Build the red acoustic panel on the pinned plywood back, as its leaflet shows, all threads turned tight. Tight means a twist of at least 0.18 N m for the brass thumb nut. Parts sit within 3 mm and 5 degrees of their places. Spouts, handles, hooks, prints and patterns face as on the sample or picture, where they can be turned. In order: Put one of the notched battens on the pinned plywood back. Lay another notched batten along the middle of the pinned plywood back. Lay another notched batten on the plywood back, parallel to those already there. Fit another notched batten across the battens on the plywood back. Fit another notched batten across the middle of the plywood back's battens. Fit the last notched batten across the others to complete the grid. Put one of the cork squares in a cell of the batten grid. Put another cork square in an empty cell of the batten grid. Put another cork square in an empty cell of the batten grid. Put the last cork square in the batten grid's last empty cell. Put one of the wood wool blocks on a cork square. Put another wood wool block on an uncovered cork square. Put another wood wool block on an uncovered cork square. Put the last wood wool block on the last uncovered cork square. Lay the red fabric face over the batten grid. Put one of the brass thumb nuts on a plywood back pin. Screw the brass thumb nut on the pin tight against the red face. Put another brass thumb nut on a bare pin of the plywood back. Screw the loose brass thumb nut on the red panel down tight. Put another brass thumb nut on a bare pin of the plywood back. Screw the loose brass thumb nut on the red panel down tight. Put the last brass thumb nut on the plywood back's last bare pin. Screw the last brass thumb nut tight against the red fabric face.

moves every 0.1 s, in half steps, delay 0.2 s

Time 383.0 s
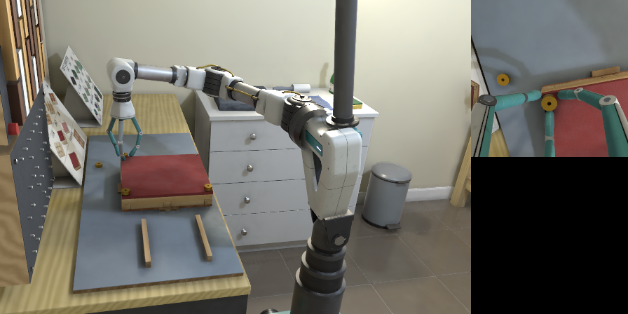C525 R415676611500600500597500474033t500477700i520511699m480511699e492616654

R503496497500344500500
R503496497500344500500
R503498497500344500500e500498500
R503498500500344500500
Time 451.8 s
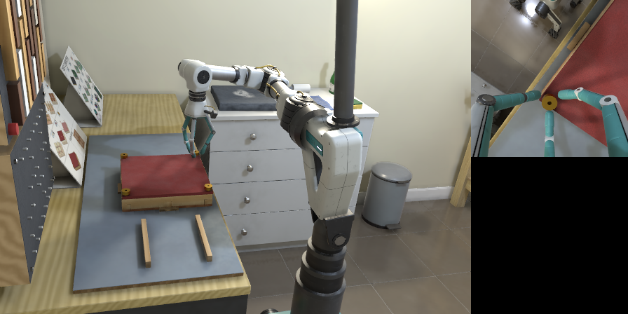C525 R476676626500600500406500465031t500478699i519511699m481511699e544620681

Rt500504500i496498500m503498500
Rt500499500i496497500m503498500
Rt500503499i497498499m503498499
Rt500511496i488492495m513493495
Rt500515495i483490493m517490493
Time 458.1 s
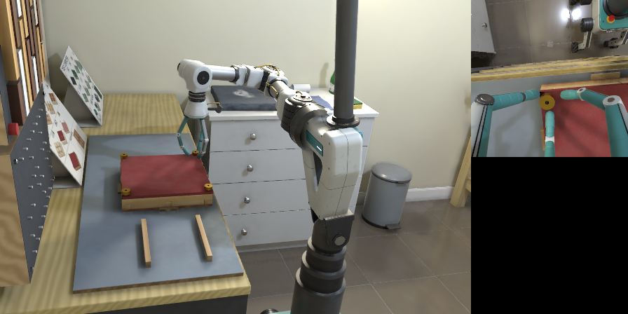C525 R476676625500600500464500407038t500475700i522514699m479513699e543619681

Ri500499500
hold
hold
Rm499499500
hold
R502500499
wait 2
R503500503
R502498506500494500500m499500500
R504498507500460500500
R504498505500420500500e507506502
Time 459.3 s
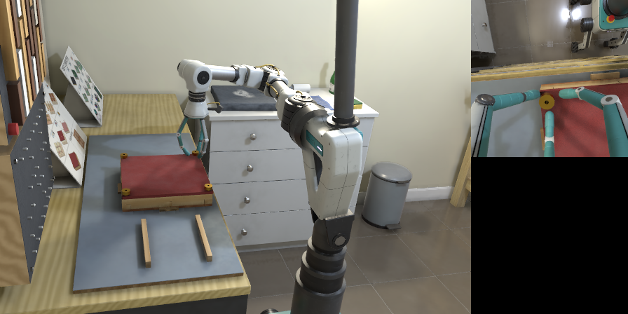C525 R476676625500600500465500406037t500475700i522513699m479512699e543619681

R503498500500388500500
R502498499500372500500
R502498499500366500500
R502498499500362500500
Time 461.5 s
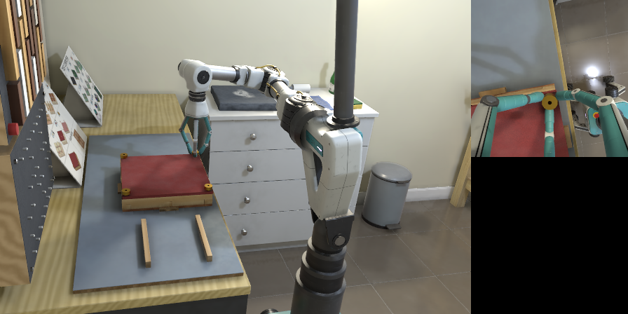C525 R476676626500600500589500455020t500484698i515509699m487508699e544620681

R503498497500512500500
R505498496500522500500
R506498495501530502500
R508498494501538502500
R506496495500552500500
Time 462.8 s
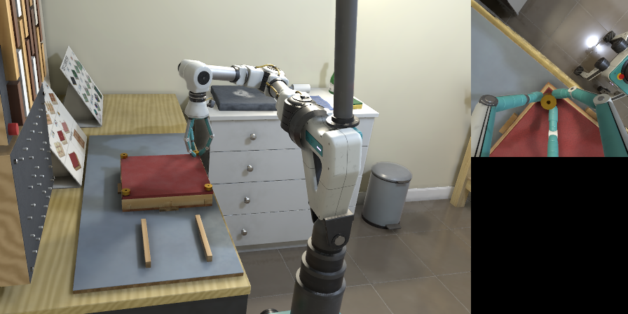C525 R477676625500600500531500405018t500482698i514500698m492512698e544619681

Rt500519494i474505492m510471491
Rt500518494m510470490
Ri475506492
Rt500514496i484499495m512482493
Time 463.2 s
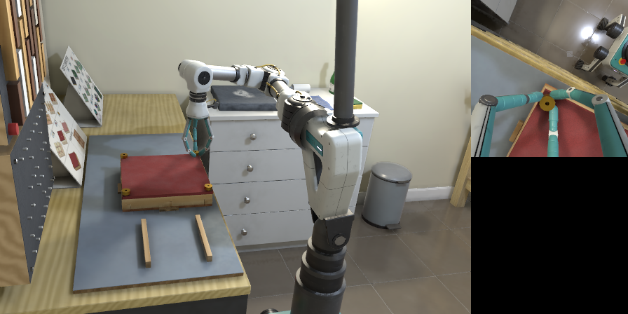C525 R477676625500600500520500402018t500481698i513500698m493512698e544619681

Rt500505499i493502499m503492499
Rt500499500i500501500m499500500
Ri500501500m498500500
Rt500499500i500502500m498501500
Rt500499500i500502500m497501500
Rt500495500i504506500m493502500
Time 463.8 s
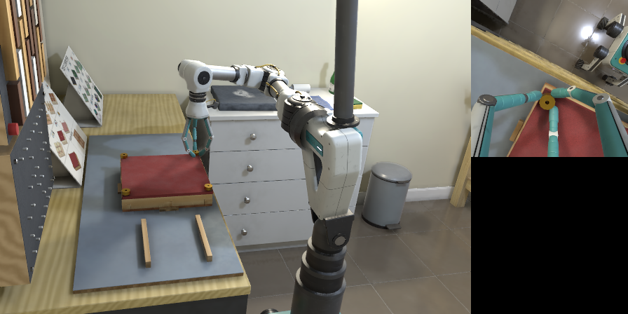C525 R477676625500600500520500402023t500479699i517500699m491513698e543619681

Rt500494500i505510500m491501501
Ri505510500m492499501
Rt500500501i502506501m494499501
Rt500503501m495499501
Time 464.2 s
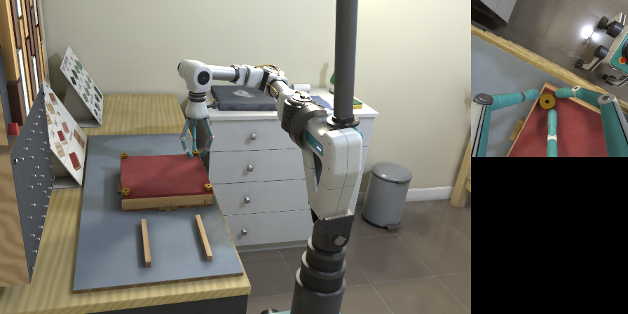C525 R476676625500600500520500402036t500473699i522510699m483514699e543619681

Rm496499500
Rt500501500i499500500m496499501
hold
hold
R503498503e504508502
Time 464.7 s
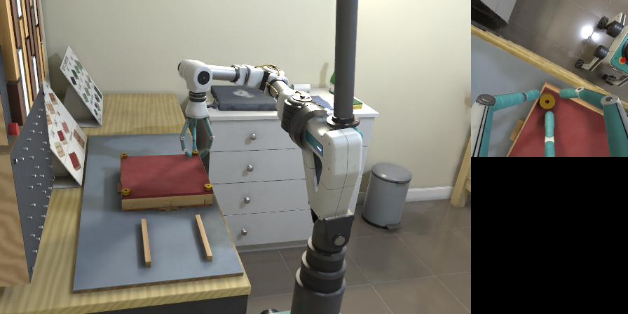C525 R476676625500600500520500402037t500475700i522513700m478512699e543619681

R501498507t500504500i498499500m501499500
Rt500506500i496497500m504498500
Rt500506500i496497500m505498500
Rt500506500i496498500m505498500
Rt500506500i496498500m505497500
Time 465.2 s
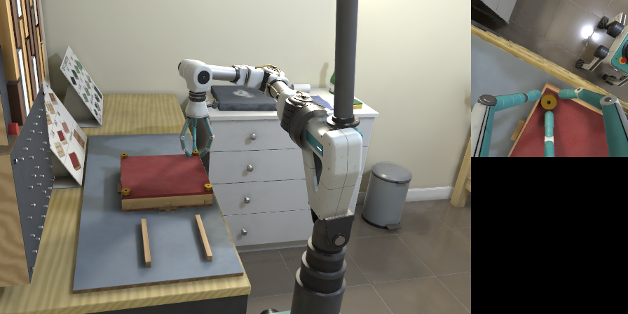C525 R476676626500600500520500402030t500480700i519511699m480511700e544620681

Rt500501500i496498500m505497500
Ri499500500m504497500
Rt500506498i495497498m504497498
Rt500515495i486492495m513492495
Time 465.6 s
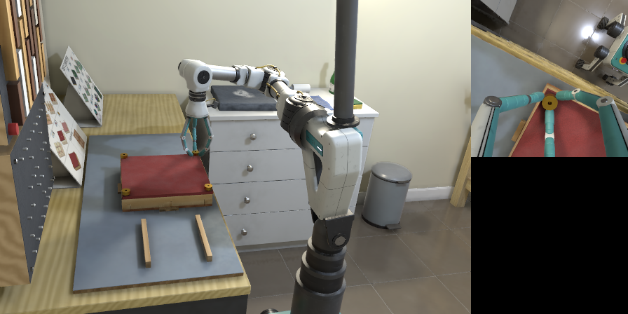C525 R476676626500600500520500402022t500484700i515509699m485509699e544620681

Rt500521492i477487490m522487490
R503496497500502500500t500522492i475485489m524486489
R503496495500512500500i477484489m524485489
R502496493500522500500
R502496490500530500500
R502496490500538500500
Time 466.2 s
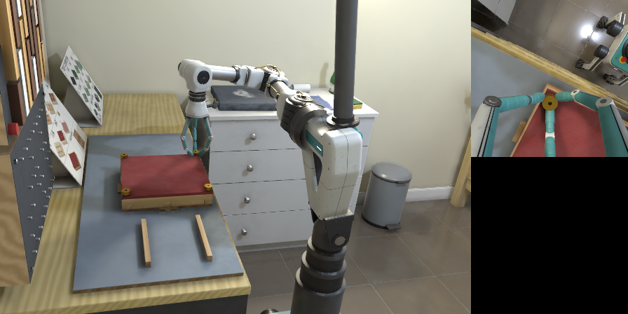C525 R476676626500600500515500401019t500485699i514508699m487509699e544620681

R502496490500554500500m521484490
R502496493500570500500i475488490m519484491
R502496493500584500500
R501496494500586500500i472492490m515482492
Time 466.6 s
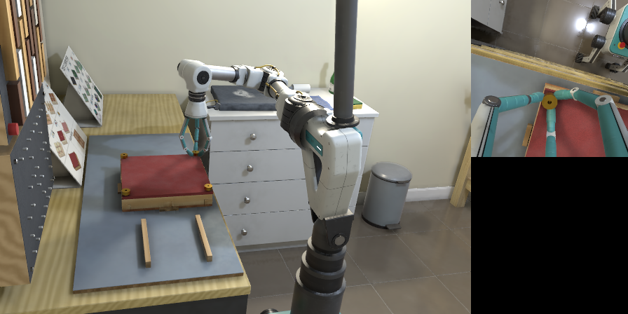C525 R476676625500600500491500400019t500484700i517504699m490510698e543619681

R502496493500568500500i470495490m514480492
Ri468497489
Ri467499489m513482492
Ri466501489m512482492
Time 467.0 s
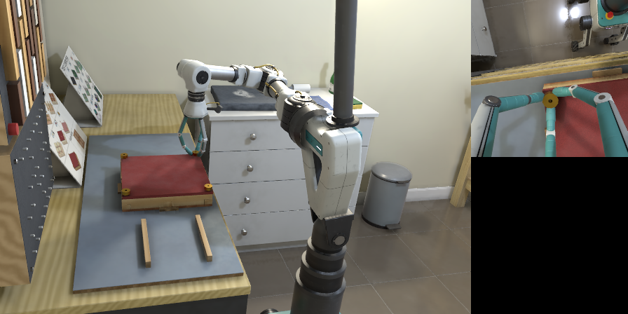C525 R476676626500600501455501411019t500484699i519501699m491508698e542619681

Rt501522492i469501490m515480491
R498496494498502501500t501522492i472502491m518479490
Rt501517494i482496494m515486493
Rt500506498i493500498m505495498
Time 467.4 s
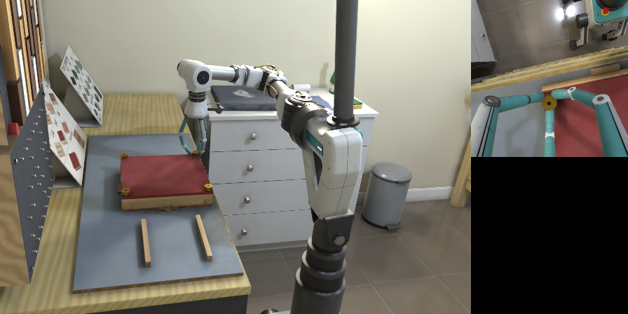C525 R476676625501600501452501412018t500484699i515502698m487508699e542619681

Rt500499500i500501500m499500500
Ri500502500m498501500
Rt500500499i501502500
Rt500500499i501502500m498502500
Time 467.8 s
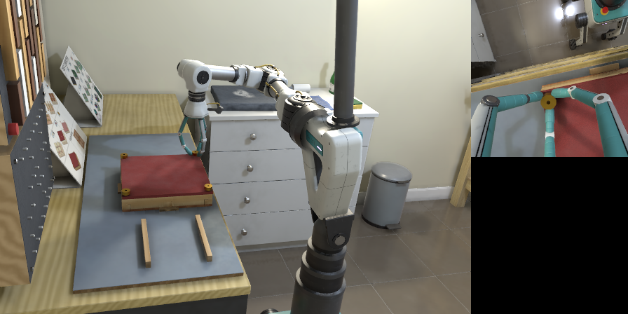C525 R476676625500600500452501412023t500480700i517501699m486509699e542619681

Rt500497499i504505500m495503500
Rt500495499i505507500m494503500
Rt500496500i503507501
Ri501505501
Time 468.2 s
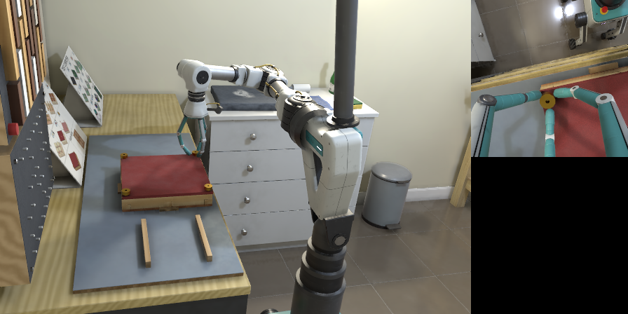C525 R476676625500600500452500412033t500476699i521507699m481512699e542619681

Rt500500501m499500501
Rt500501500
Ri500501500
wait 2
R506498501
R507498505500494500500
R507498505500462500500
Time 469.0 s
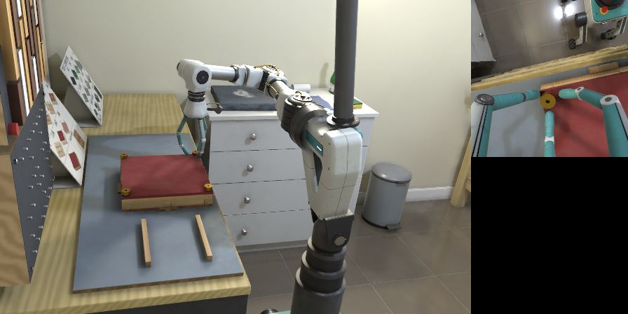C525 R476676625500600500452500412037t500475699i522512700m479513700e543619681

R504498502500424500500m500500499e508506504
R504498499500392500500
R503498497500382500500
R503496497500410500500
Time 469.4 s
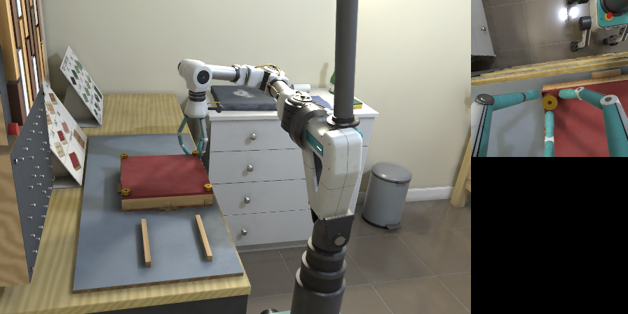C525 R476676626500600500472500404037t500475699i521513700m479512699e544619681

R503496497500446500500m500500501
hold
Rt500502500i497498500m501499500
R502498499t500505500i495497500m505497500
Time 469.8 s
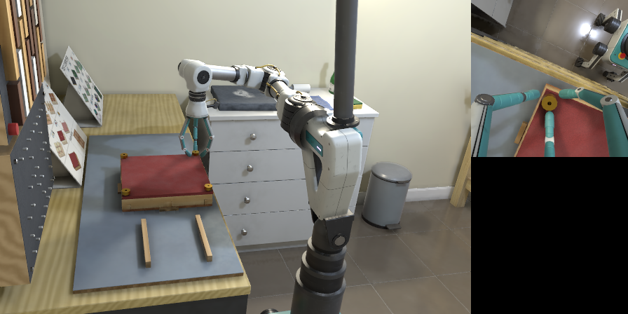C525 R476676626500600500518500402037t500475699i522512700m478513699e544619681

hold
Rt500505500i495497500m504498500
Rt500504500i495497500m504497500
Rt500504500i495497500m504497500
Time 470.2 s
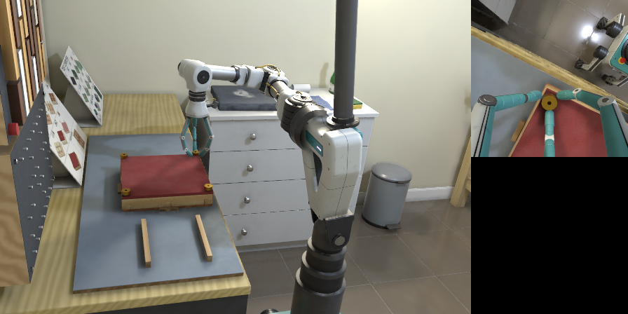C525 R476676626500600500520500402027t500480699i517510700m483510700e544619681

Rt500501500i500500499m505497500
Rt500506498i491495497m509495497
Rt500514495i481489492m518490492
Rt500517493i477486490m521488490
R503498497501502502500t500513496i482489493m516490493
R503496497501510502500
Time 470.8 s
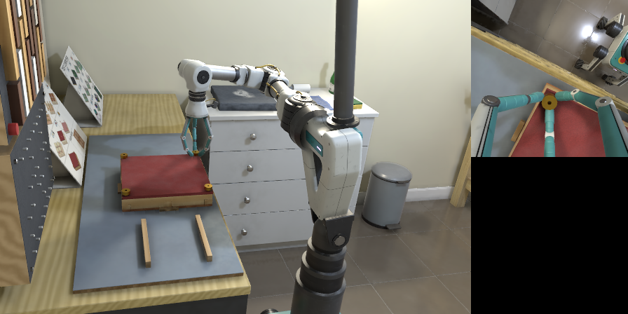C525 R476676626500600500519500402019t500484699i514509699m487508699e544619681

R503496495501522502500
R502496493500530500500
R502496493500536500500
R502496493500544500500
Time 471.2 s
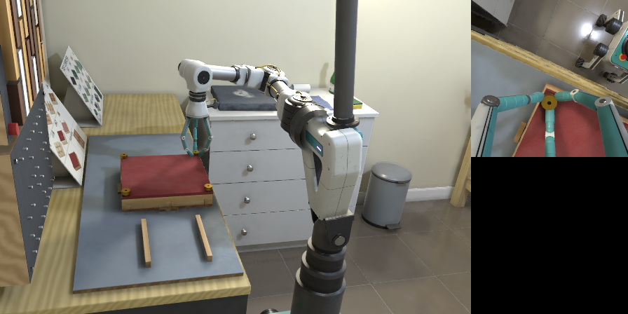C525 R476676625500600500511500401019t500483699i514507699m487509699e544619681

R502496493500554500500t500516495i479491492m516487493
R502496493500562500500t500518493i475490490m517485491
R503496495500562500500t500520493i472491489m518483491
R503496495500546500500i471493489m516481491
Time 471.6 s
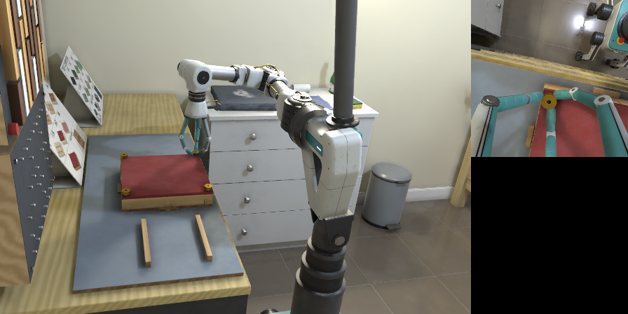C525 R476676625500600501486501401019t500482699i516504699m490510698e543619681

R503496495500528500500i470495490m514480492
Ri469496489m512478492
Ri469497489m511477491
Ri469498489m512475491
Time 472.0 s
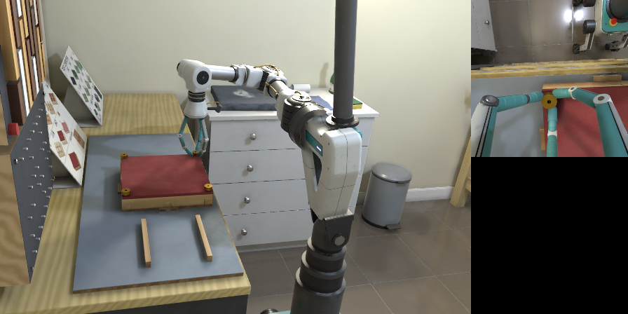C525 R476676625500600501467501406020t500482699i517502699m491511699e543619681

R501496494498502501500
Rt501521492i472499490m520482489
R499496496
Rt500516495i480499494m516487493
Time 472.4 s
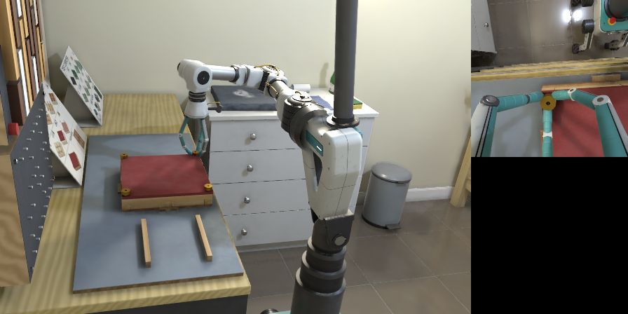C525 R477676625500600501466501406019t500482699i513503698m485505699e543619681

Rt500505499i493499498m506495498
Rt500499500i501500500m500499500
Rt500499500m499500500
Rt500499500i501501500m498501500
Rt500499500i501501500m497501500
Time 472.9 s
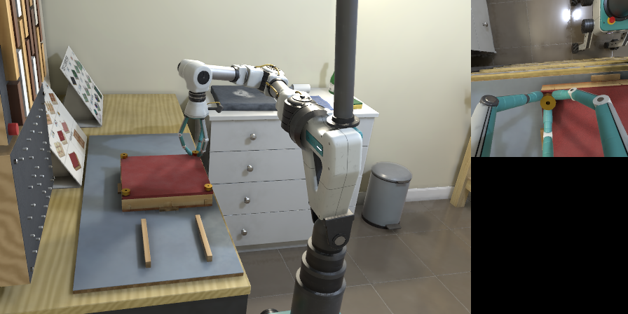C525 R476676625500600500466500406023t500480699i515503699m484505699e543619681

Rt500496500i506505500m494504500
Rt500495499i506507500m495505500
Ri504506500
Rt500499500i501504500m500503500
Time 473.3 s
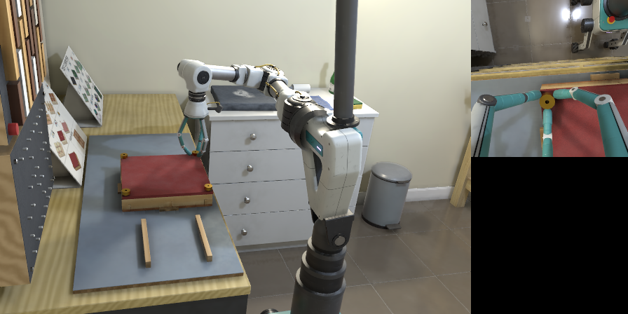C525 R476676625500600500466500406032t500476700i519507699m480508699e543619681

Rt500502500
hold
Rt500501500
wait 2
R504496502i499500500m501499500
R504494505500492500500t500506499i492495498m509495498
R504494505500456500500t500501500i499500500m502499500e505510503
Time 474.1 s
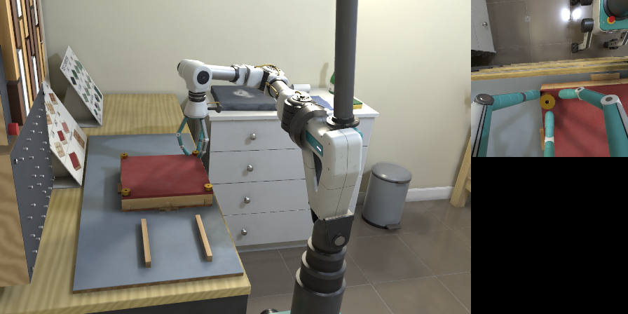C525 R476676625500600500466500406037t500475699i521512699m479512699e543619681

R503496503500420500500t500505499i494497499m506497498
R503496500500422500500t500499501i503502501m496502501
Rt500499501m497502501
R503498497500476500500
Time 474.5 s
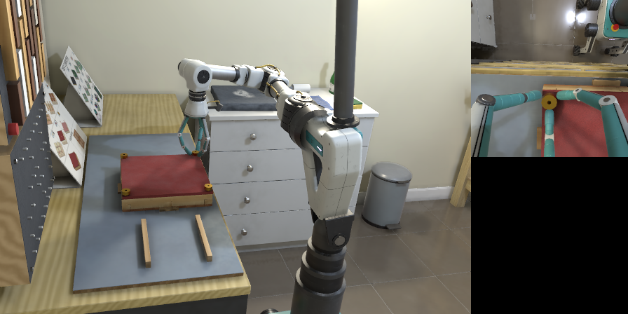C525 R476675626500600500489500401026t500479698i516510698m484509698e544620681

Rt500502500i499499500m502499500
Rt500505500i497498500m504498500
Rt500505500
Rt500505500i497498500m504498500
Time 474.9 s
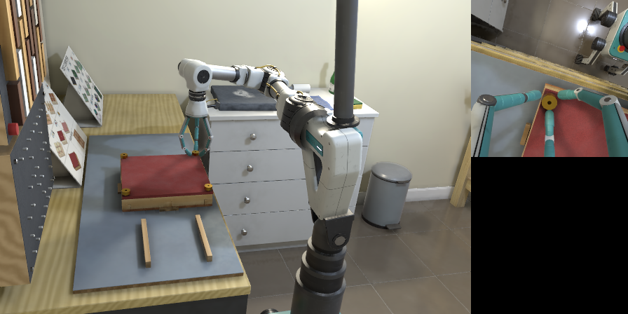C525 R476676626500600500505500400029t500479699i518511699m482510699e544620681

Rt500501500i497498501m504498500
Ri497498501m499500500
Rt500502499i499500499m502499499
Rt500511496i489494495m512493495
Rt500518494i481489492m521488492
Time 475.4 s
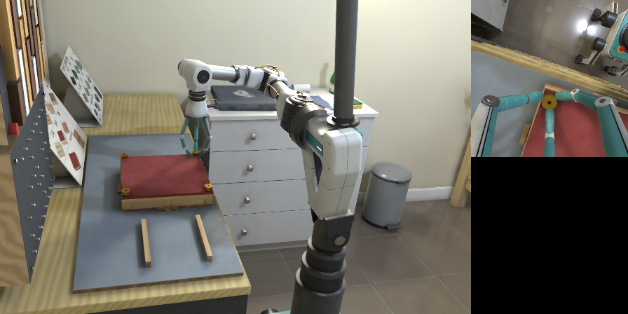C525 R476676626500600500505500400020t500484699i514508699m486509699e544620681

Ri481489492m521487492
R503496497501502502500m519487492
R502496496501512502500i482489492
R503496495500522500500
R502496493500530500500
R501496492500536500500t500518494i480489492m519486492
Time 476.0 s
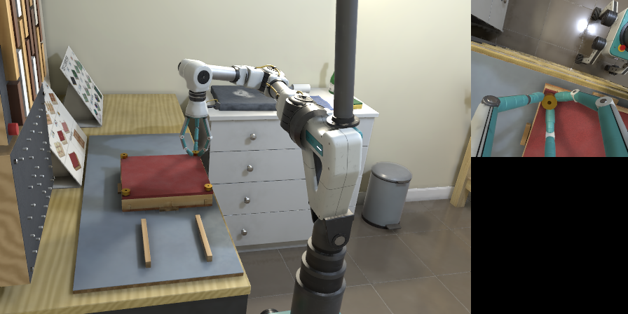C525 R476676626500600500500500400019t500484699i514508698m487509699e543620681

R501496492500540500500t500521492i477488490m521483490
R502496493500542500500t500524492i473488489m522481489
R502496493500532500500t500525491i471489488m522481488
R505496493500520500500i469490488
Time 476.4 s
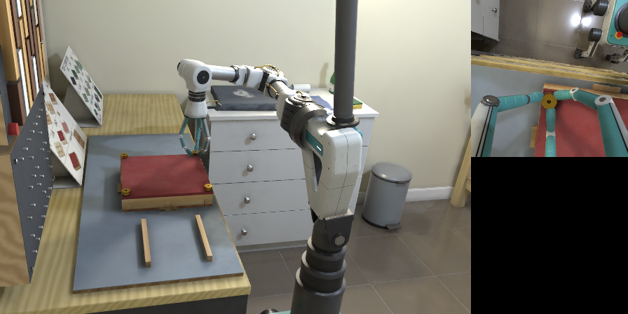C525 R476676625500600500481500402019t500483699i516504698m489509698e543619681

Ri468491487m521482489
hold
hold
Ri467492487m520481489
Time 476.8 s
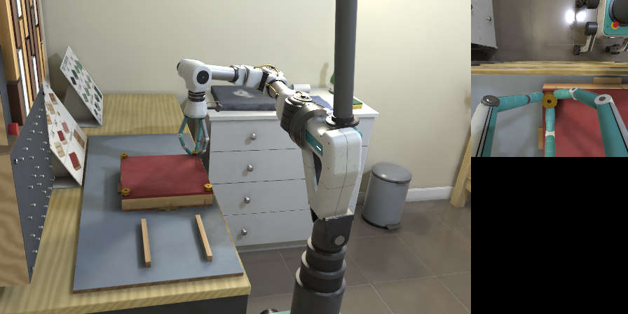C525 R476676625500600501473501404019t500483699i517504699m489508698e542619681

R504496492500504500500
R504496492500516500500
R504496492500528500500
R504496492497526500500i466494487
R504496492497518500500
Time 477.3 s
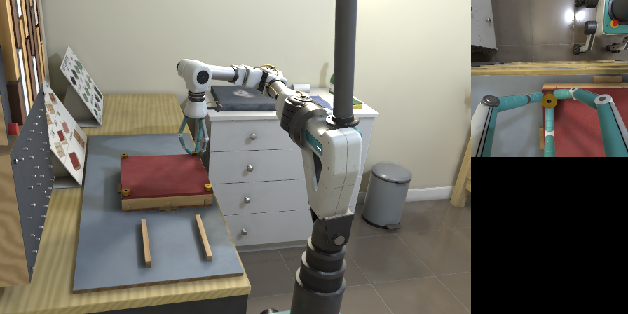C525 R476676625500600501467501405019t500483699i517504699m489506698e542619681

Rm519481490
hold
hold
Rt501525491i465495487
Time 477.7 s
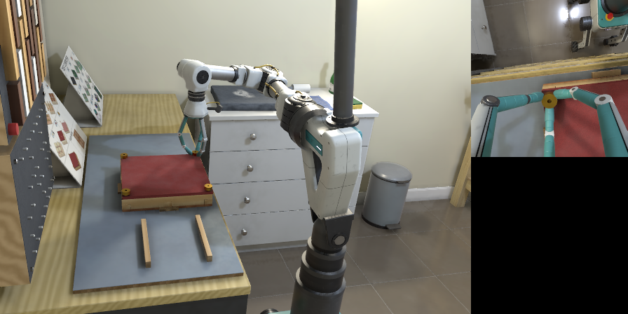C525 R476676626500600500461500408019t500483699i517504699m489506698e542619681

R504496492500502500500t501519494i473496491m515486493
Rt500506498i491499498m505495498
Rt500499500i501500500m500501500
Rt500499500i501501500m499501500
R505496493t500499500i501502500m498501500
Rt500500499i502502500m498501500
